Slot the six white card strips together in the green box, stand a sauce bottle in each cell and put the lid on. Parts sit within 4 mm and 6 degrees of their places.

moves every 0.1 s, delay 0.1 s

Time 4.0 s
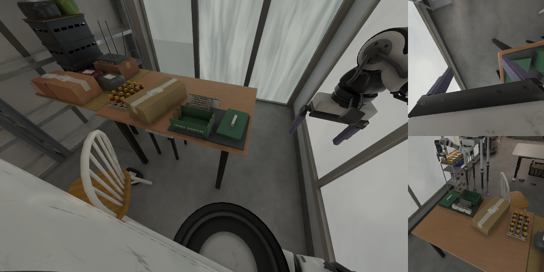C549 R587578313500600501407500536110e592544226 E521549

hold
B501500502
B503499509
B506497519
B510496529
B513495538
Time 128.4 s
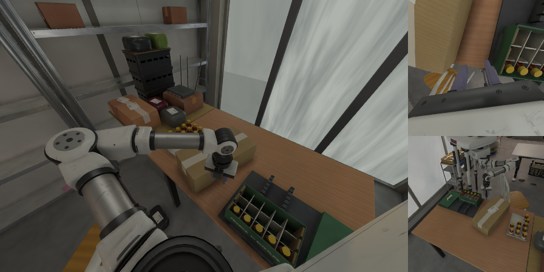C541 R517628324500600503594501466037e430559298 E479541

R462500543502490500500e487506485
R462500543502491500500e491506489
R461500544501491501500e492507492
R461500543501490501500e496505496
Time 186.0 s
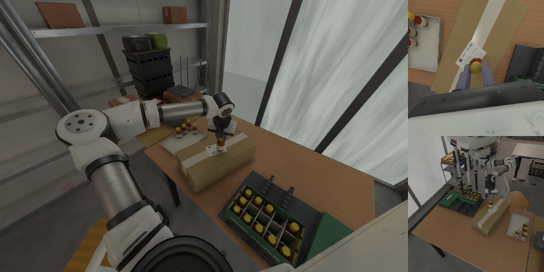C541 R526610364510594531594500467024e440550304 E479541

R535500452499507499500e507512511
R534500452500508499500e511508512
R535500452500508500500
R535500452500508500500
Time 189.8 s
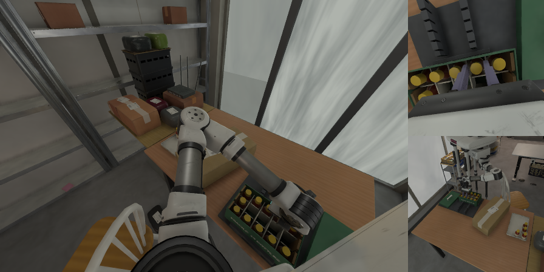C541 R577645293522595524574499433034e495562330 E479541

R496487496
R492474496
R483468509500497500500
R475470526500493500503
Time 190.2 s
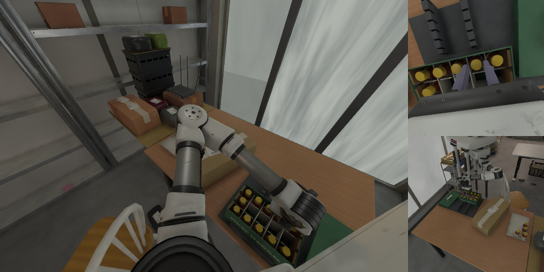C541 R576640291522595523574499433034e493559329 E479541

R468478538500491500500
R465486542500491500500
R463492544501492500500
R462495544501492500500
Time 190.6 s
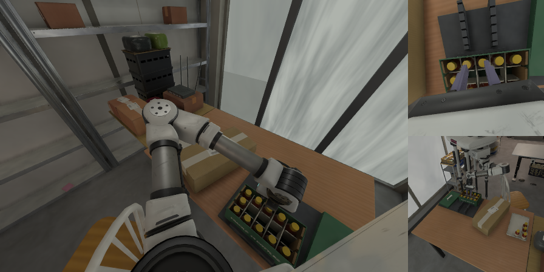C541 R564630305520595526581499441037e471553324 E479541

R462496544501491501500
R463497544500491501500
R463498545500491500500
R462499544501492500500
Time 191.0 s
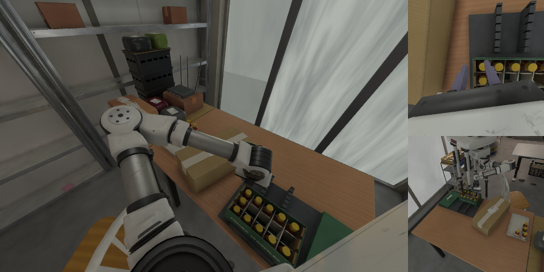C541 R548628323516594529587500451037e451553314 E479541

R462499544501492500500
R463499544501491500500
R463500545501491500500
R462500544501491500500
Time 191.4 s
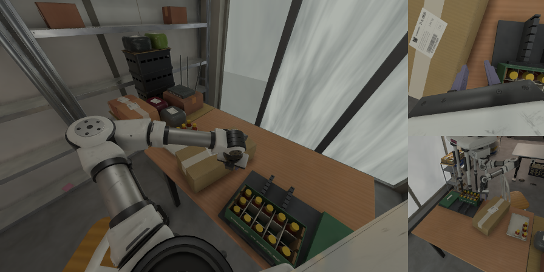C541 R532628342513594531593500462037e438555305 E479541

R462500544500492500500
R462500544500492501500
R463500545501491501500
R463500544501491500500
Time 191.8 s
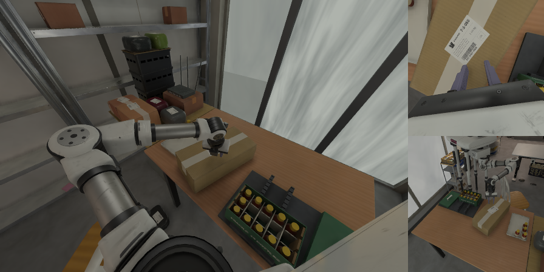C541 R517628360509594532596500473037e432557300 E479541

R462500544501491500500
R462500544501492500500
R462500544501492500500
R463500544501491500500
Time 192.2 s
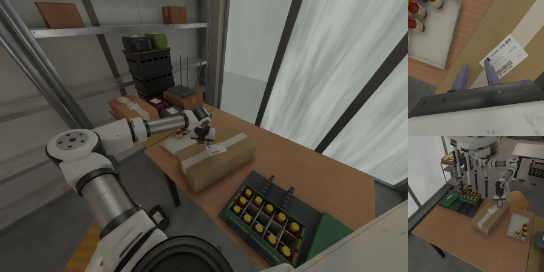C541 R501628378505594534599500486037e431560300 E479541

R463501544501491500500
R463502544501492500500
R462503544501492501500
R462503544501491501500
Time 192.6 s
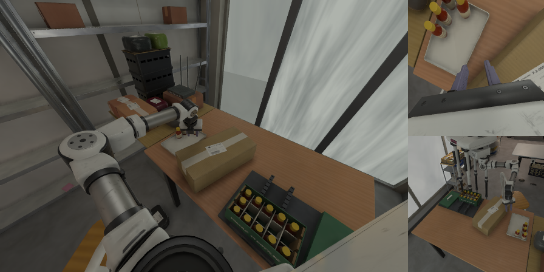C541 R485628396501594535600500498037e433563303 E479541

R463504544501491500500
R464507544501491500500
R465511543501492500500
R467514541501492501500
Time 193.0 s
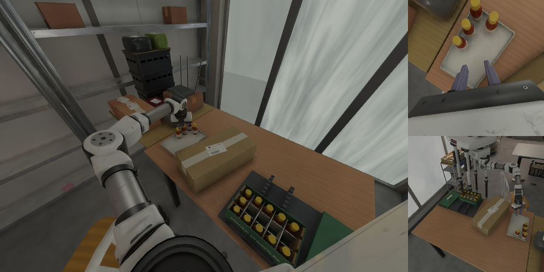C541 R469630414497594535599500510037e440568310 E479541

R475517530501494501500
R486517518501495500500
R494511508
hold
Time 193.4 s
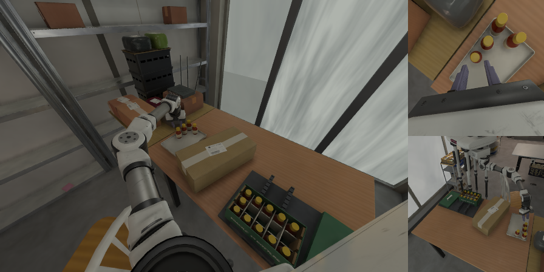C541 R458637427493594535598500520037e449575317 E479541

hold
hold
hold
R500510505
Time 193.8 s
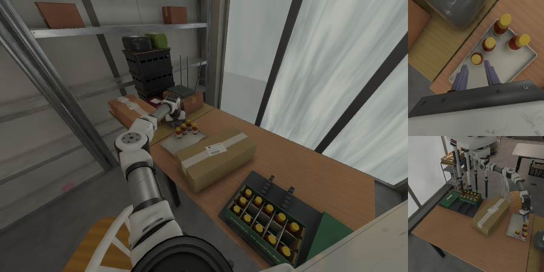C541 R458638427493593535598500520037e450576318 E479541

R499520509
R499525510
R498522508500500501484
R499514505
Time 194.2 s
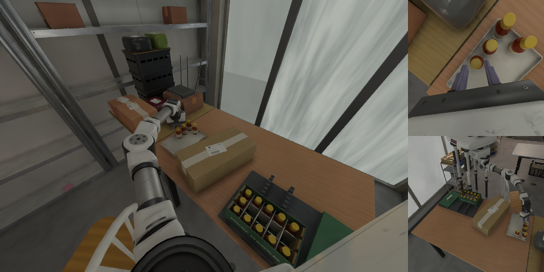C541 R458644430493593535598500520037e454580320 E479541

hold
hold
hold
hold
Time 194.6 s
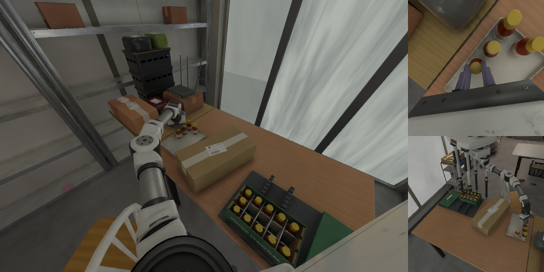C541 R458648431492593535598501520024e456582321 E479541

R500500500500500499496
R500496500
R500478500500500500500
R500457500500501501500
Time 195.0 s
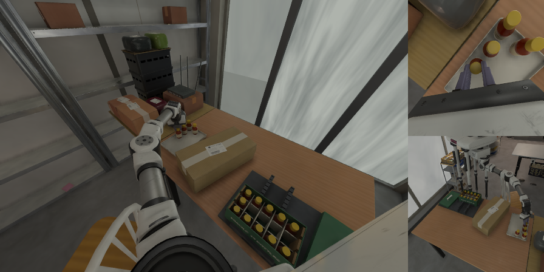C541 R458647431493593535598500520024e456582321 E479541

R505445495500507500500
R511446488500514500500
R519454477500518500500
R526462468500519500500
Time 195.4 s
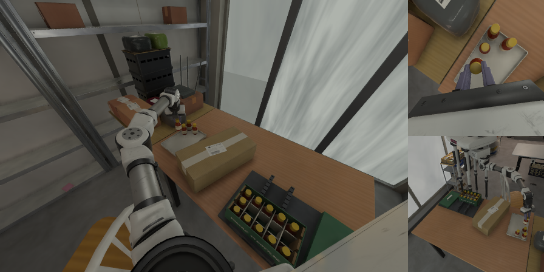C541 R460626428497593536600501507024e452572319 E479541

R531471461500519499500
R534478458499519499500
R536484456499519499500
R537488455499520500500
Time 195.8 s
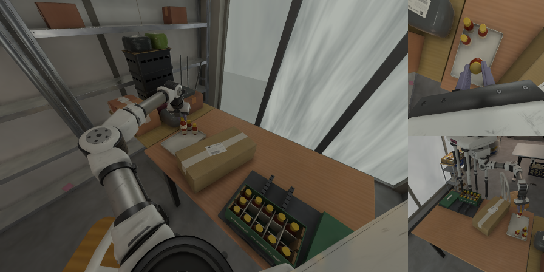C541 R473614413507593536598500481024e439564308 E479541

R537491454499519500500
R537494453499519499500
R538496453499519499500
R538498453500519499500
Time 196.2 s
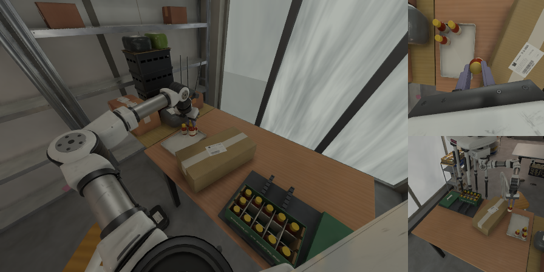C541 R488611394516593532589500455024e431560300 E479541

R538499453500519500500
R537500453499519499500
R538500453499519499500
R537500453499519499500
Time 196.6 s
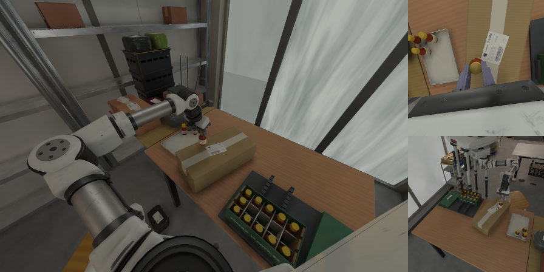C541 R503610374524593527574500433024e427560295 E479541

R538500453500519500500
R537500453500519500500
R537500453500519500500
R536500453499519499500
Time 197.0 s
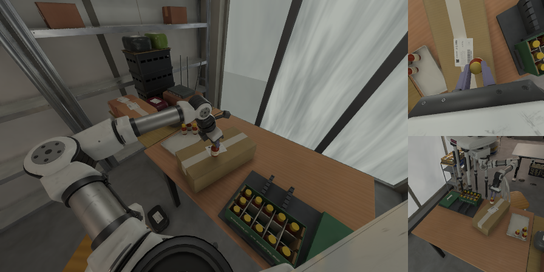C541 R519610355530593520554501416024e426560293 E479541

R536500453499519499500
R536500453499519500500
R536501453499519500500
R536500453500519500500
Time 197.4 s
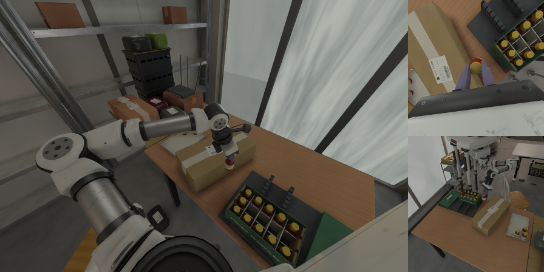C541 R534610335534593510529500404024e428560297 E479541

R535500453500519499500
R535500453500519499500e522503523
R535501453499519500500
R535502453499518500500
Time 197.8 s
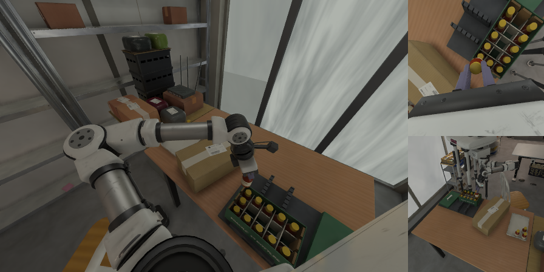C541 R548611316536593501502500400024e436561305 E479541

R534503453500518500500
R534503453500519499500
R534504453500519499500
R534506454499518500500
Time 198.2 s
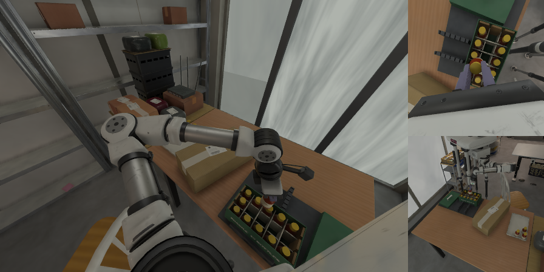C541 R563612296535593491476500403024e451559316 E479541

R533509455499518500500
R531513458500518500500
R523516469500514499500
R514516481500510499500
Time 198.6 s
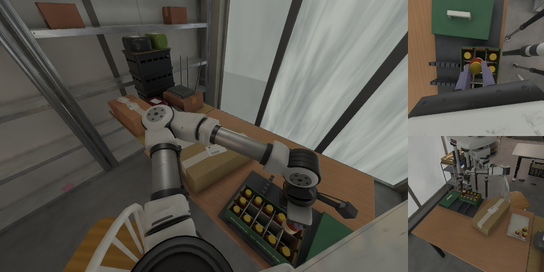C541 R576617278531593482452499412024e473558325 E479541

R506510492
R501503498500502500500
hold
hold
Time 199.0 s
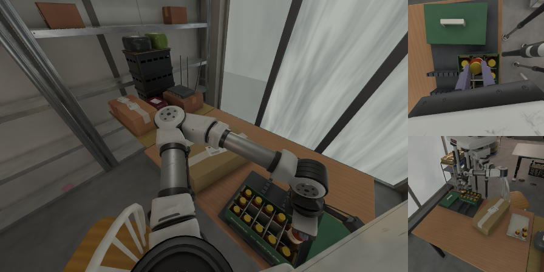C541 R578620275531593480446500416024e480560328 E479541

R500500500
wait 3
R500503500
R500507500
R500511500
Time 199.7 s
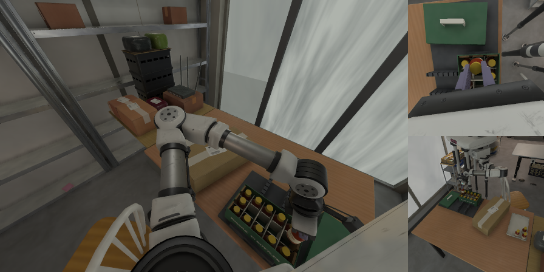C541 R578621275531593480446500416024e480560328 E479541

R500514500
R500521500
R500526500
R500530500
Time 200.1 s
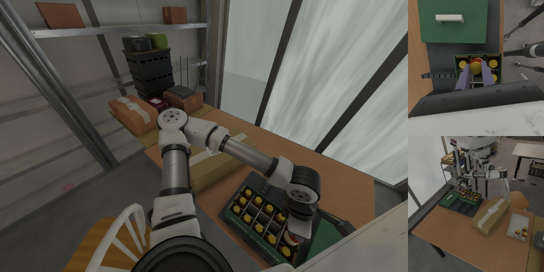C541 R578629275531593480446499416024e481563328 E479541

R500532500
R500531500
R500528500
R500519500
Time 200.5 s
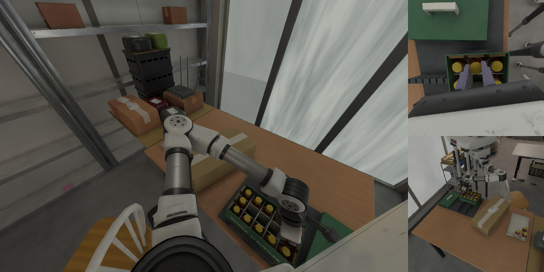C541 R578642275530593480446500416024e483569329 E479541

R500510500
hold
hold
hold
R500500500499500500510
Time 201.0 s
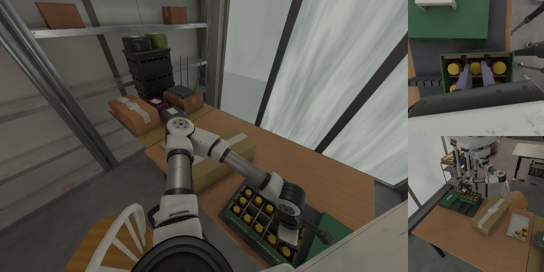C541 R578646275530593480446500416024e484572330 E479541

R500500500500500500508
R500500500500500500500
hold
hold
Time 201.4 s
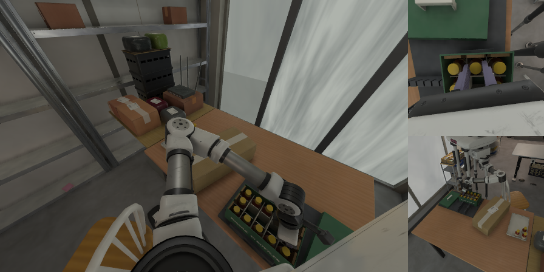C541 R578646275530593480446499416032e484572330 E479541

hold
R497493502
R492479505
R487469515500496500504
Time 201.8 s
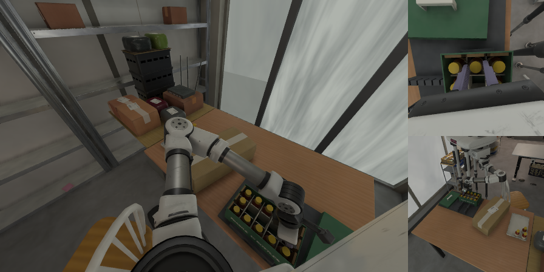C541 R577644275530593480446499416032e483571330 E479541

R483468528501488499500
R479474539501482499500
R476483547501480499500
R474490551500480499500
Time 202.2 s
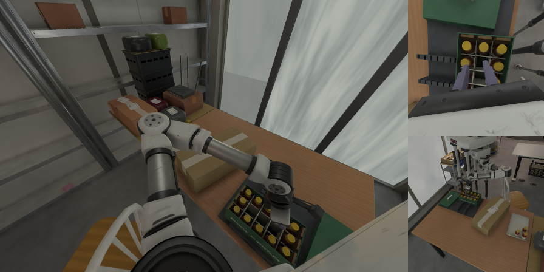C541 R570631288535593487462501407035e468564325 E479541

R473493552501481498500
R473495552501481499500
R473497552501480499500
R473498553501480499500e470504479
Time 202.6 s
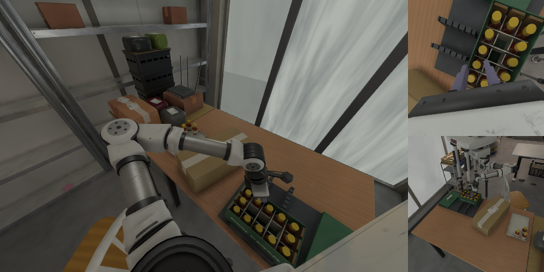C541 R559629310539592498489502401036e448563315 E479541

R472498553501480499500
R472499553501481499500
R472499552501480499500
R472500552502480499500
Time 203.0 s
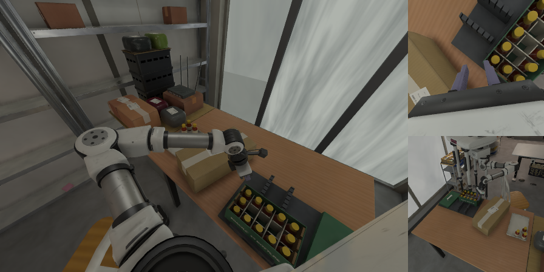C541 R547628332539591510518503402036e437564307 E479541

R472500552502480499500
R472500553501481499500
R471499553501480499500
R471500552501480499500
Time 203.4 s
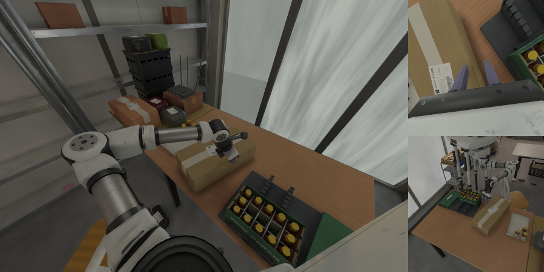C541 R535628353536591522545504411036e433564303 E479541

R471500552502480499500
R471500552502481498500
R471499552501481498500
R471500552501480499500
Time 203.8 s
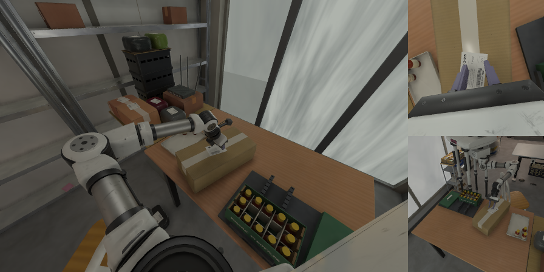C541 R523628375531589533568503427036e433565303 E479541

R471500552501480499500
R471500552502480499500
R470500551502480499500
R470500551501480499500
